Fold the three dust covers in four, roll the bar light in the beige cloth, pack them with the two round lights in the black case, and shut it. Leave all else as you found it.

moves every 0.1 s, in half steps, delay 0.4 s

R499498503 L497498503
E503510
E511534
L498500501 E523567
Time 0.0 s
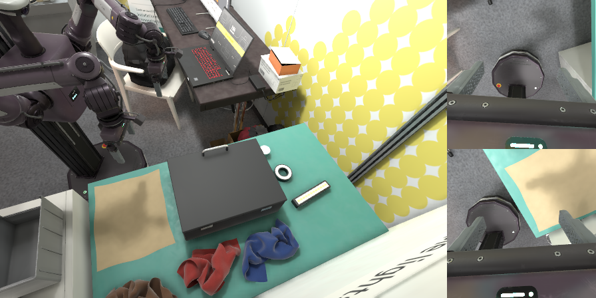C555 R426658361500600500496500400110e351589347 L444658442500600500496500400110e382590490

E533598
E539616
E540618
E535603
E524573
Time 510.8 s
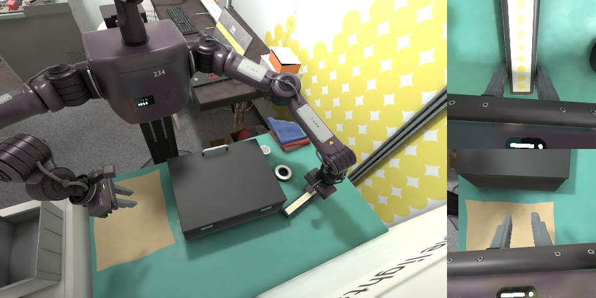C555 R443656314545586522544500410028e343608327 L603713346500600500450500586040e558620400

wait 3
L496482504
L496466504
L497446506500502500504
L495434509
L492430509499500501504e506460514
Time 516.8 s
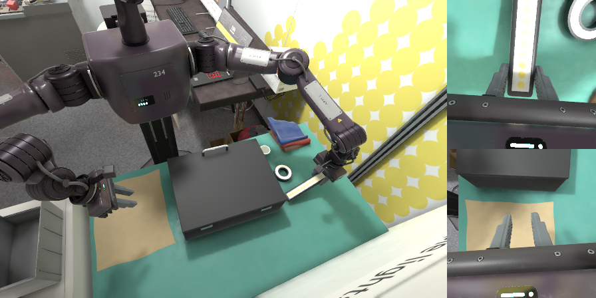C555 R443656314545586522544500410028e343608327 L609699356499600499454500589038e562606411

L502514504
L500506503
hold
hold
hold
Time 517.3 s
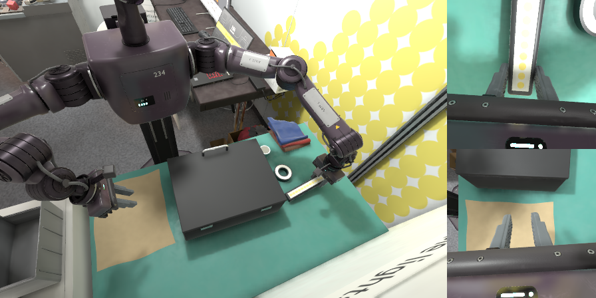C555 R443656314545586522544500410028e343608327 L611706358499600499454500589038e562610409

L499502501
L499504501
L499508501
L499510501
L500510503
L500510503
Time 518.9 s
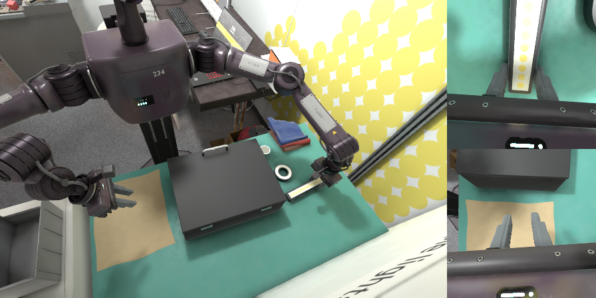C555 R442656314545586522544500410028e343608327 L612712358500600500454500589038e561615407

hold
hold
hold
L497496503
hold
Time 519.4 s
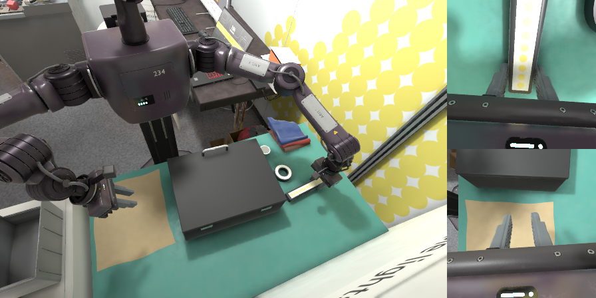C555 R443656314545586522544500410028e343608327 L612712358500600500454500589038e561616407

hold
hold
L499498501500500500510
hold
L496498502
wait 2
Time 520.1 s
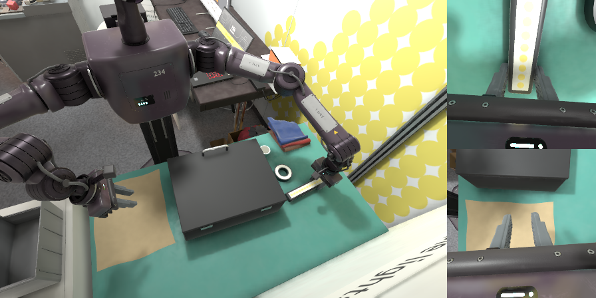C555 R443656314545586522544500410028e343608327 L612711358500600500454500589038e561616407

hold
hold
hold
L490498499
L481500496500500497500
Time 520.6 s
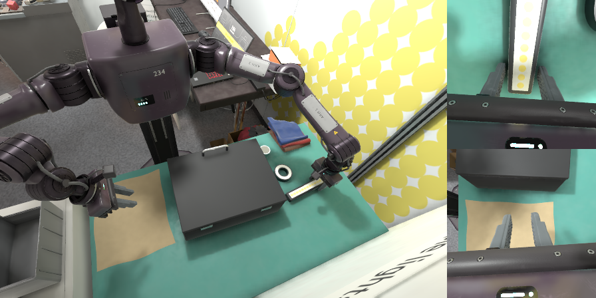C555 R443656314545586522544500410028e343607327 L612712358500600500454500589048e561616407

L474498492
L469496490500500500500
L466498487
L466498487
L466498487
L469498490
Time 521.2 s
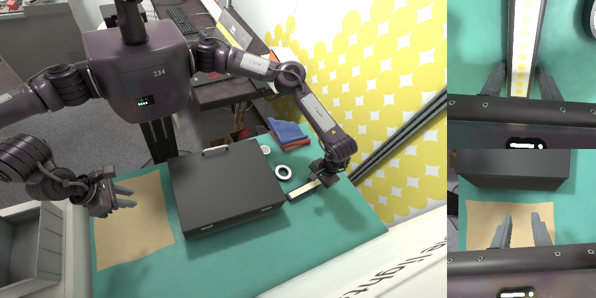C555 R443656314545586522544500410028e343607327 L608712356501600500454500589048e562614409

L473498491
L481498494
L489498498
hold
hold
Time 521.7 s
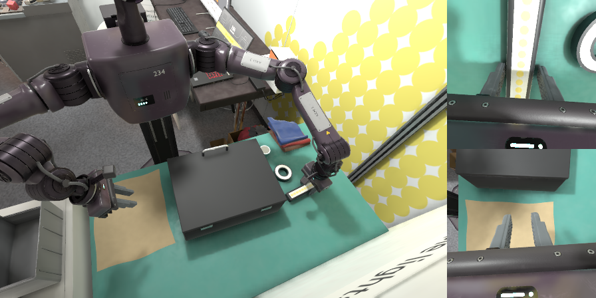C555 R443656314545586522544500410028e343607327 L600712352501600500454500589048e562614411

hold
L499498501500500500460
L499498501500500500460
L499498501500500500460
L497498503500500500460
L497498503500500500490
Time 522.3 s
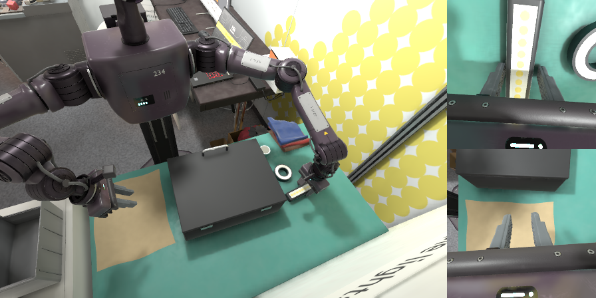C555 R443656314545586522544500410028e343607327 L598712351501600500454500589048e562614411

L497498503500500500490
L499498501500500500490
hold
hold
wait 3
L497494503
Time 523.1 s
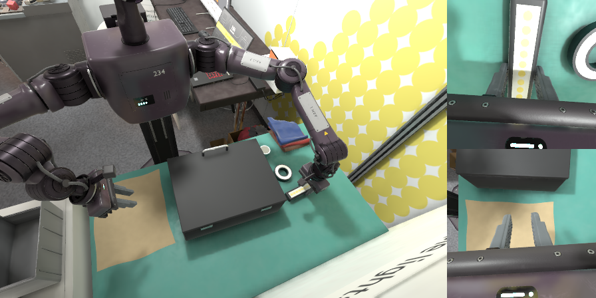C555 R443656314545586522544500410028e343607327 L598712351501600500454500589038e562614411

L499488501
L499478501
L499474501
L499470501
L499472501
L499478501
L499484501
L497490500
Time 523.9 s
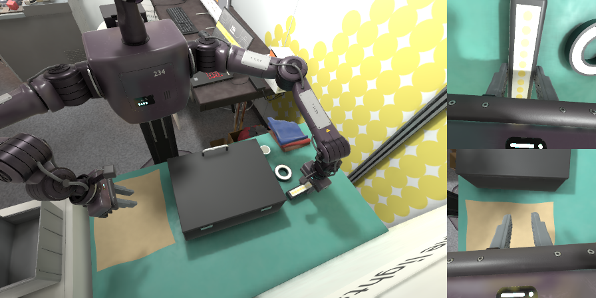C555 R443656314545586522544500410028e343607327 L598708351500600500454500589038e563612411

hold
L497496503
hold
L497494503
L499484501497500500500
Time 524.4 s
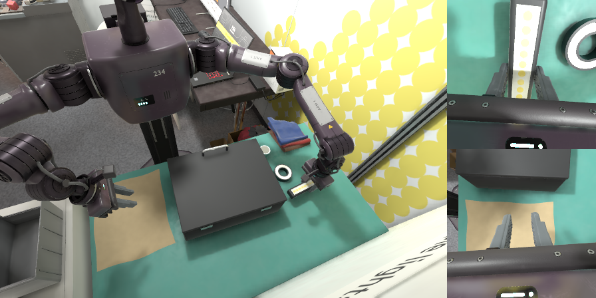C555 R443656314545586522544500410028e343607327 L598704351500600500454500589038e563610412

L499472501
L496458504
L493446504
L493442504
L493442504e496470496
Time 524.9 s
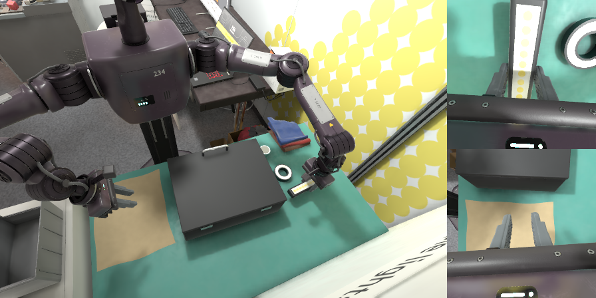C555 R443656314545586522544500410028e343607327 L598701351500600499454501589038e563609414

L493442504e494464497
L492442506e494466497
L489444506e494470500
L486444506e493468502
L483444509e493468502
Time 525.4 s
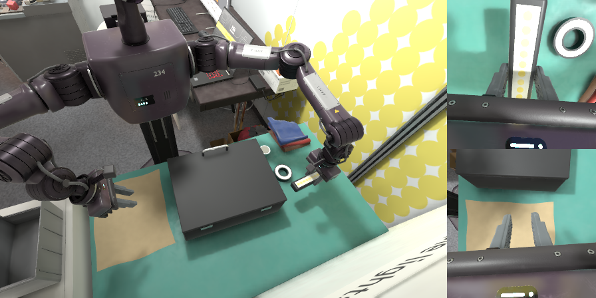C555 R443656314545586522544500410028e343608327 L597688352500600499454501589038e563603416

L482446508e494474503
L482456508e494478500
L486468506e493478496
L493482504
hold
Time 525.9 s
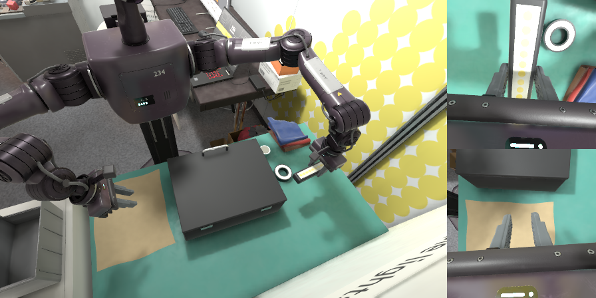C555 R443656314545586522544500410028e343608327 L594673353500600499454501589038e562594420

hold
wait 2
B498497499
B493489497
L493496502500498500500 B486477494
B478466491
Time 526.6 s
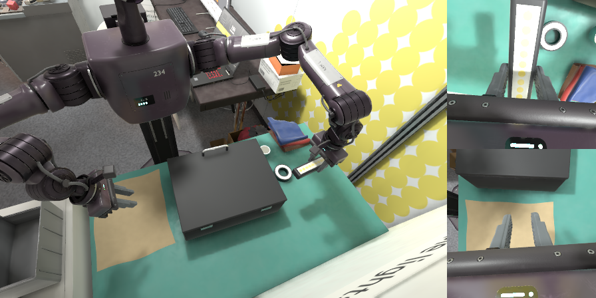C555 R443656314545586522544500410028e343608327 L592667354500600499454501589038e561590421

B472457489
B469452487
B468451487
B470453487
B473457489
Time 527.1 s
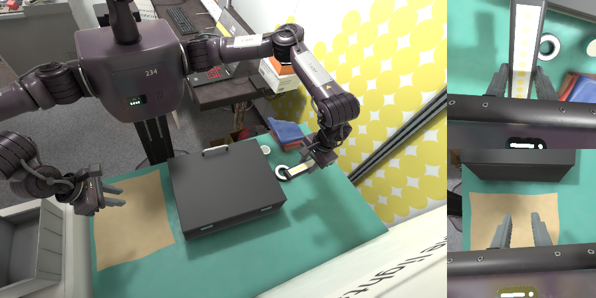C555 R431656315545587521543500409028e330608330 L581668352499600500455500589038e551590421

L504500501 B477464491
B483474493
B491486495
hold
hold
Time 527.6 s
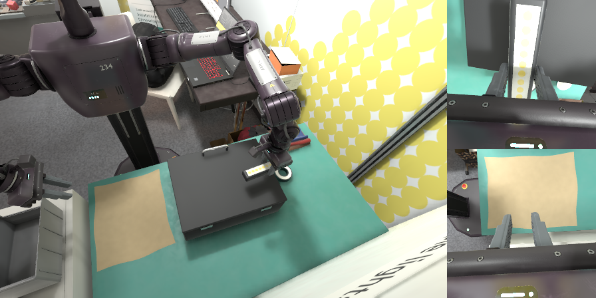C555 R391656320547586519538500407028e290608340 L542667349500600500460501592038e515590418

hold
hold
hold
hold
hold
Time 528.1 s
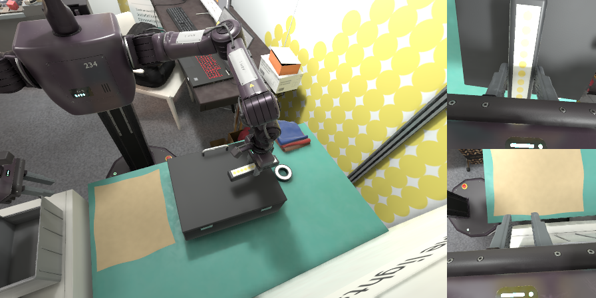C555 R384656321547586518537500407028e286608342 L536668348500600499461500592038e510590418

hold
hold
hold
E493502
E473507
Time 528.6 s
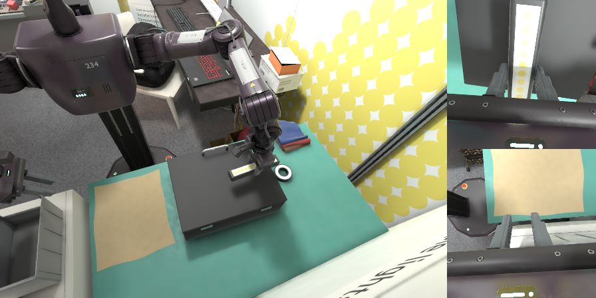C555 R383656321547586518537500407028e285608342 L536667349500600499461501592038e510590418

E448512
E434515
E442514
hold
hold
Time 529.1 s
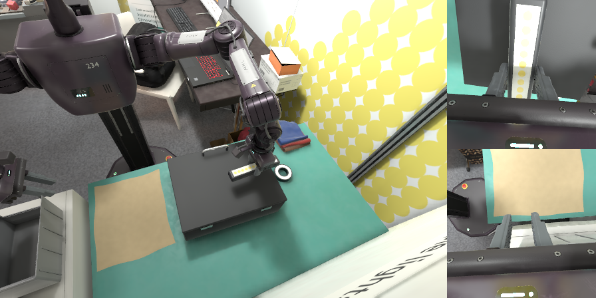C555 R384656321547586518537500407028e285608342 L536667349500600499461501592038e510590418

hold
hold
hold
hold
hold
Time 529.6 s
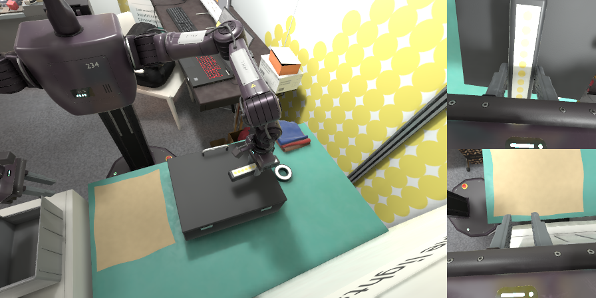C555 R384656321547586518537500407028e285608342 L536667349500600499461500592038e510590418

L481496499
L463496496
L443496491e493486495
L429498489500502500500e490480492
L421496488e493488491
L421496488e494494487
L423498487e491490484
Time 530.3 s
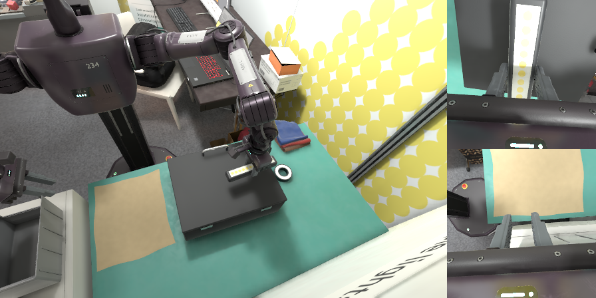C555 R384656321547586518537500407028e285608342 L532667348500600499461501592038e511590419

L425498488e485480477
L425496488500502500500e484482474
L423498487e487490473
L423498487e486494471
L425498490502502501500e485494468
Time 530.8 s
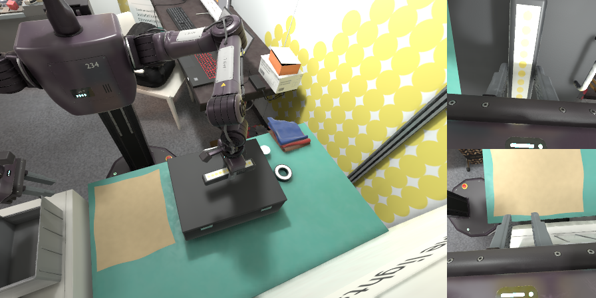C555 R384656321547586518537500407028e285608342 L512667344500600499461501592038e509586418

L425498490e481490467
L425498488499502502500e474478468
L425496488e472478468
L425496490
L423498489
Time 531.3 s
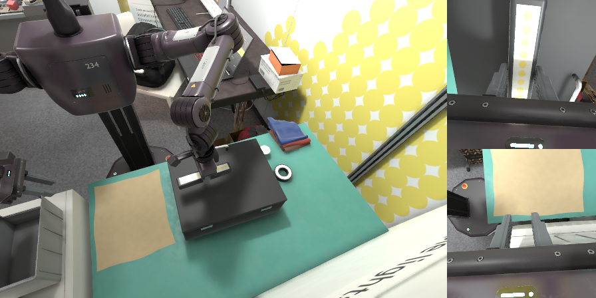C555 R384656321547586518537500407028e285608342 L491667340501600500463500593038e505583411

L422500486
L418502485
L415504486e461496452
L417506487
L420508490
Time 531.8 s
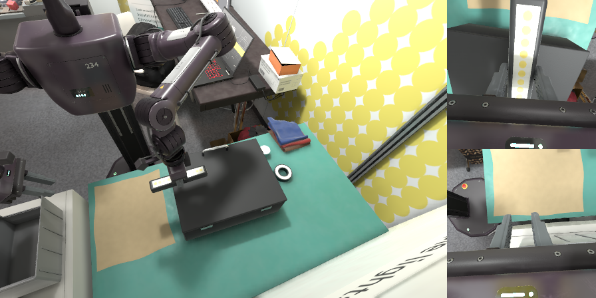C555 R383656321547586518537500407028e285608342 L470667336500600500463500593038e499579403

L425510490
L433510491
L443512493
L450516496
L456528498e467512470
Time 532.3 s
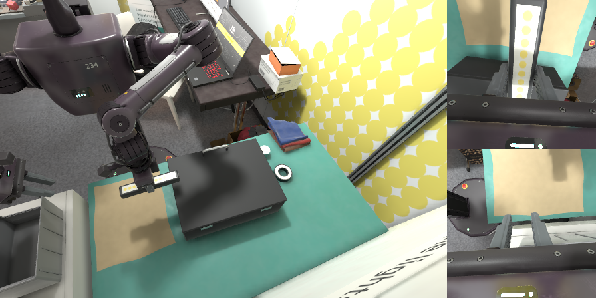C555 R383656321547586518537500407028e285608342 L447670332500600500464500593038e489579390

L459538501
L463548501
L470554501
L478556502
L484552502
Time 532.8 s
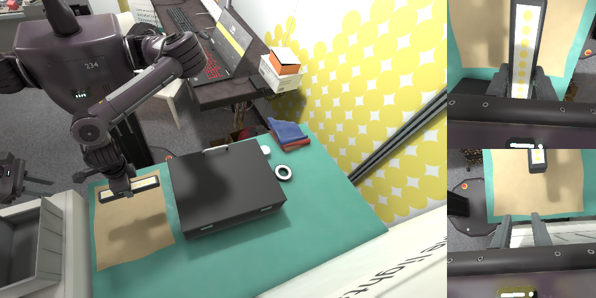C555 R383656321547586518537500407028e285608342 L430675329500600500463500593038e479582381

L490546503
L497544503
L499542502
L499540502
L499538502
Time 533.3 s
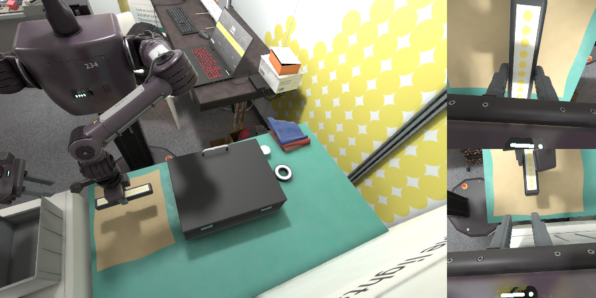C555 R383656321547586518537500407028e285608342 L422690329500600500463500593038e474591374

L499536502
L499528502
L501520503
hold
hold
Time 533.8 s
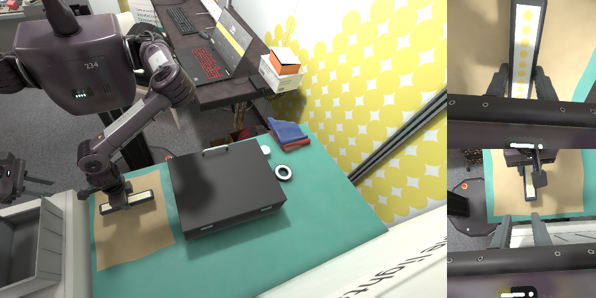C555 R383656321547586518537500407028e285608342 L421703329500600500464500593038e472598371

hold
L501498503
hold
L503498503
L504498501
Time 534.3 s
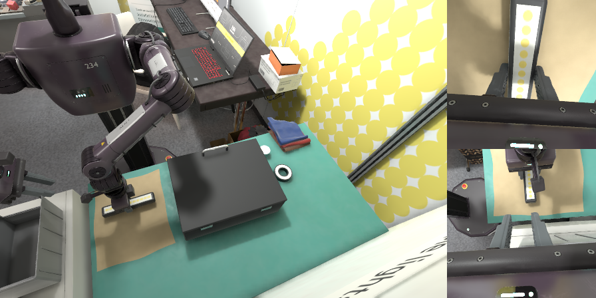C555 R383656321547586518537500407028e285608342 L421708328500600500464500593038e472601370

hold
L501498503
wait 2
L501500503
L501502503
L500506504
L500508504
L501508503
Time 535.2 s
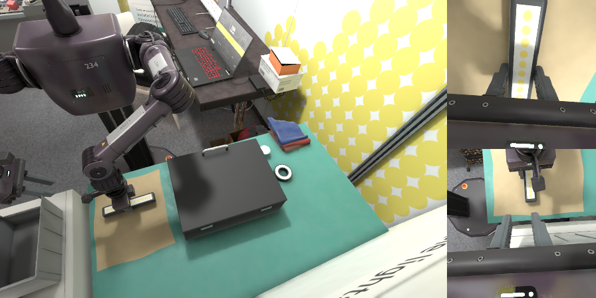C555 R383656321547586518537500407028e285608342 L422708328500600500464500593038e472602370

L499506502
L499506502
L501504503
hold
L500500504500502500500
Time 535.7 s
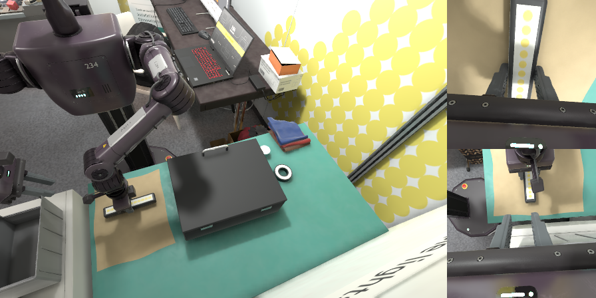C555 R383656321547586518537500407028e285608342 L422711328500600500463500593038e472603369

hold
hold
L501500503500500500512
hold
hold
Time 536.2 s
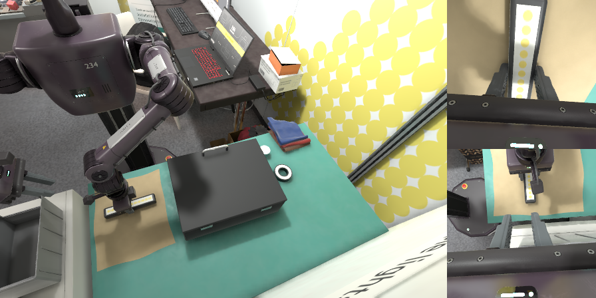C555 R383656321547586518537500407028e285608342 L422711328501600500464500593038e471604369

hold
hold
hold
hold
hold
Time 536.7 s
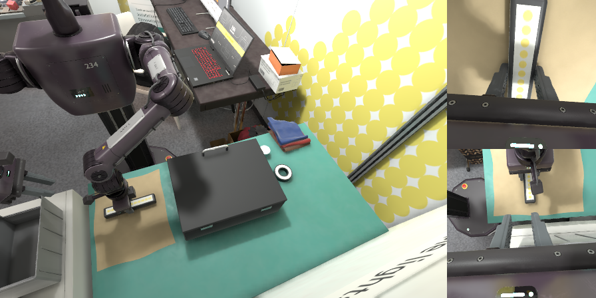C555 R383656321547586518537500407028e285608342 L422712329501600500464500593043e471604369

R500498506499500502500 L501488503
R501500509498500506500 L501474503499498502503
R504500517497500507500e509486493 L501462503
R505502521494500509500e509482495 L504458501
R505504526494500510500e514480492 L505462504
R505508530495500513500e517476489 L506470507500500500495
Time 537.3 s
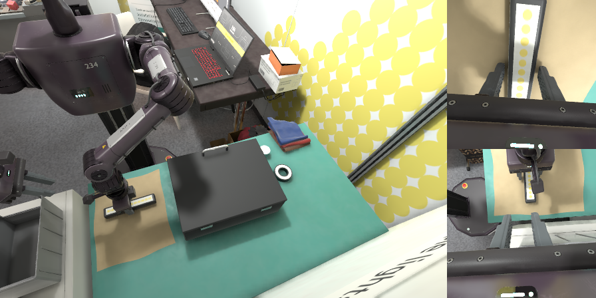C555 R383656321546587518537500407028e285607342 L422710329500600500464500593050e471603369

R510514536495500517500e524472482 L515478523
R512522541492502520500e537468478 L525482540500500500487
R513532544491500522500e546462475 L533484554
R513538544491500522500e553456475 L534488563500500500488
R513542537492500520500e561452476 L529492558
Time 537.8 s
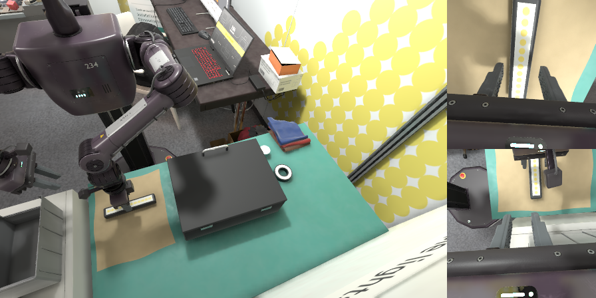C555 R385659329535593514537500407028e290601339 L423700331500600500464500593053e475597372

R514546531493500519500e566464474 L522498554
R513552527494500515500e569486473 L517502550
R517558524495500513500 L515506549500500500496
R517564522495500513500 L512508546
R515566521495500513500 L509510542
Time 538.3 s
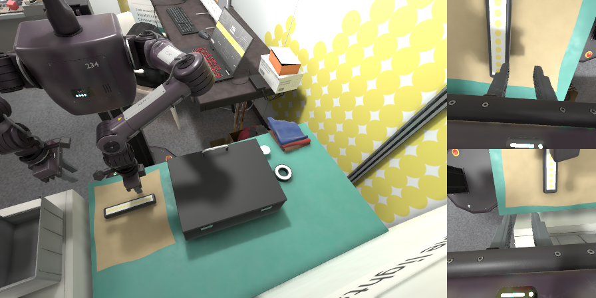C555 R388669338517598506536500407028e301591334 L431697344500600500464500593035e485594379

R512566518493500512500 L507514537
R509564514494500510500 L505514532500500500497
R507556509496500509500e556522488 L502514522e504504501
R503550508497500507500e546518492 L499516514
R502546505 L496518509
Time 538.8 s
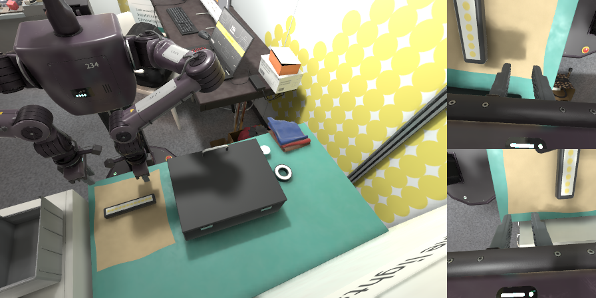C555 R392686344503600502536500407028e321592326 L434700356500600499463500593031e492595385

R502544505499500502500 L497520507
R500540504499500502500 L499520504
R501536503 L499522504
R501528503 L499518504
R499518502497500501500 L499512504
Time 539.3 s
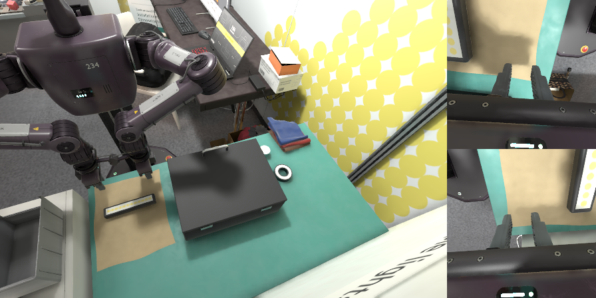C555 R394702346496600499536500407028e335598323 L434705361500600500463500593028e493598385

R499508504 L499506502
R499500502500500500500 L499502502
hold
hold
R499500502
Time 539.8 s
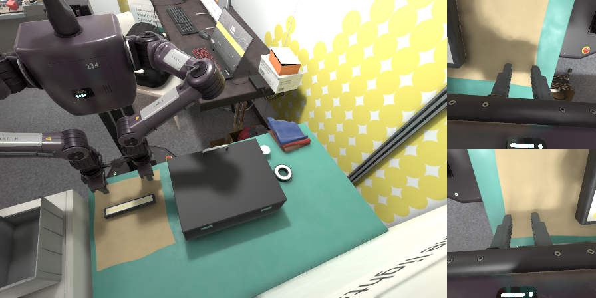C555 R394710346495600498536500407028e339604322 L434710361500600500464500593028e493601384

hold
L498498499
hold
hold
L499498502
R499498502
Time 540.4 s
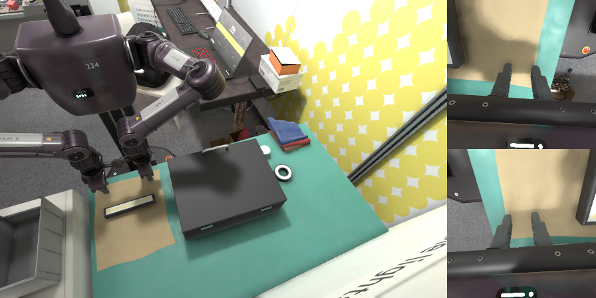C555 R394710346495600498536500407028e339604322 L434710361500600500464500593028e493601384

hold
R499500502
L499502502
R499502502
R499502502
R499502502 L499500502
R499502502 L499502502
R499502502 L499504502
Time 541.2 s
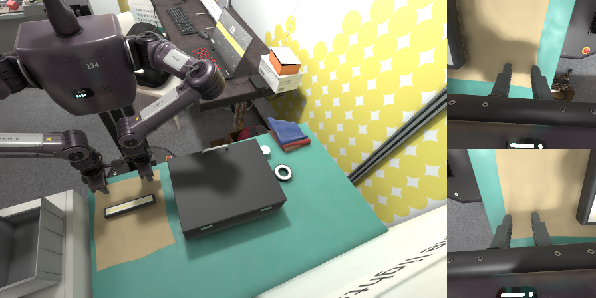C555 R394710346495600498536500407028e339604322 L434710361500600500463500593028e493601384

hold
R499502502 L499502502
L499502502
R497502501500500500495 L499502502500500500495
R497502501
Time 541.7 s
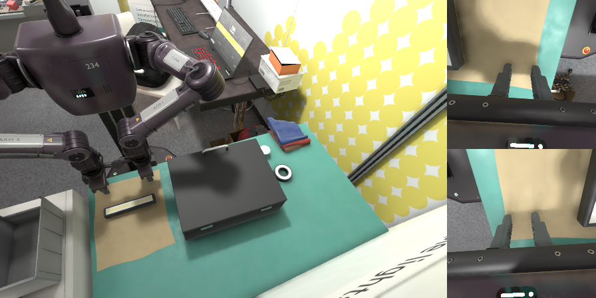C555 R394711346495600498536500407028e340605322 L434711361500600500463500593028e493602383

R499504502 L499502502
hold
R499502502
R499504502 L499500502
hold
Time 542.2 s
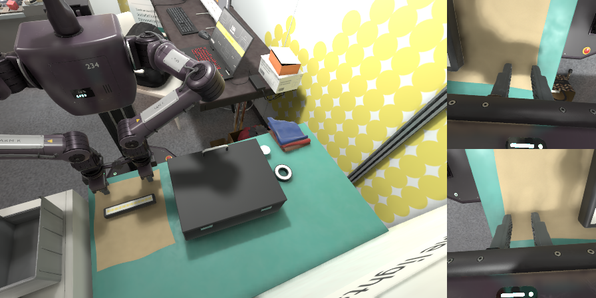C555 R394712346495600498536500407028e340605322 L434712361500600500463500593028e492602383

R500502500 L499502502
hold
hold
R499500502500500500495 L500500500500500500495
R500500500 L501502498
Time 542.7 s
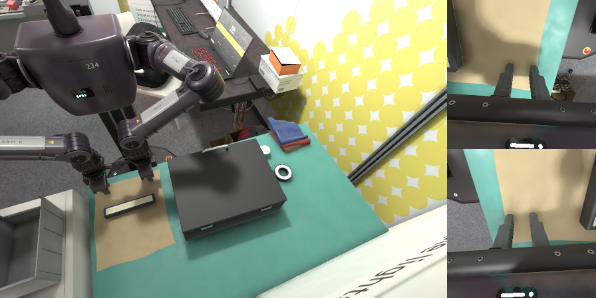C555 R394713346495600498536500407023e340606322 L434712361500600500463500593023e492603383

R501502498500500500495 L501502498500500500490
R500502496 L501500498
R500502496500500500496 L501498496500500500486
R500502496 L501498496
R501502496498500499497 L501500496
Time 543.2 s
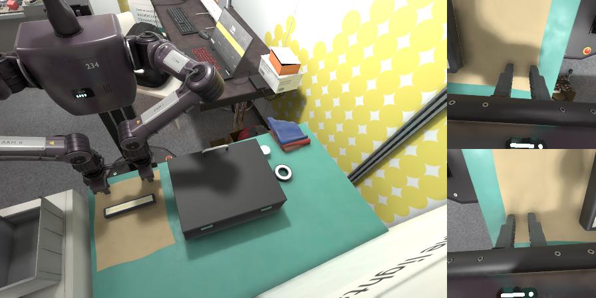C555 R394713346495600498536500407013e340606322 L434713361500600500464500593023e492603383

R502502494 L501500496
L500500496500500500491
R500504496 L500500496
R500504496 L501500498
R500502496500500500490 L501500496
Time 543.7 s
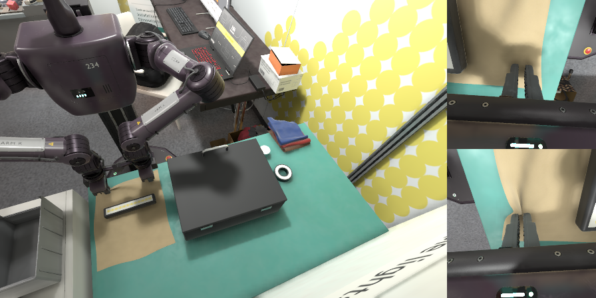C555 R395713345495600498536500407006e340606322 L435713360500600500464500593009e492603383

R500504496 L501502496
L500502500
L499504502
R500502500
hold
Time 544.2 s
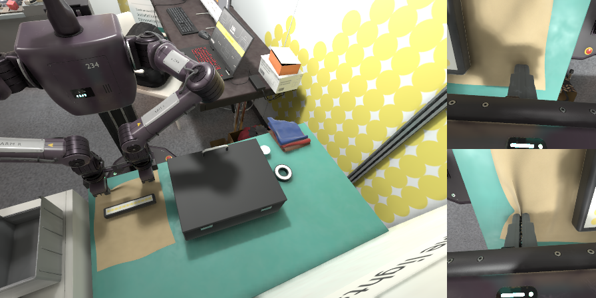C555 R395713343495600498537500407001e339606322 L435713358500600500464500593000e492604383

hold
L499498502
L499496502500500500510
L499492502500500500506
L500490504500500500518
L502492507
L501496509501500498534
L499500508
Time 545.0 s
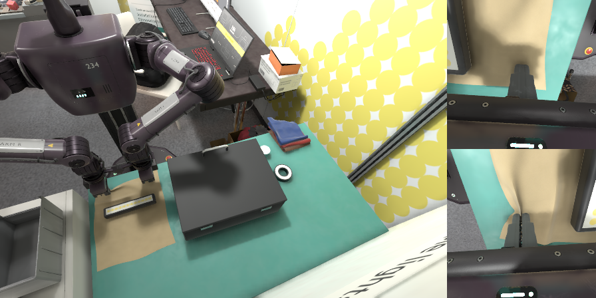C555 R395713343495600498537500407001e339606322 L435713358500600500464500593000e492604383

R497502501 L497502507
L498504506
L499506502
hold
L499500502
